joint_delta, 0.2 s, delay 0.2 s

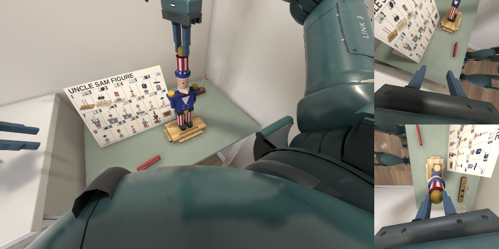R joints 120 42 -99 85 -69 103 -59, 485 -231 411, 0 -1 -100, 97 23 -1, 26. L joints 115 67 -117 102 -53 63 -57, 461 250 283, 10 -56 -82, -99 -16 -1, 51. Torso joints 394. Base. Head -29 52. Camera 96 -36 575, 54 -30 -78, -48 -88 0

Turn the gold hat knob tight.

R517499474501515487701474 B500500500
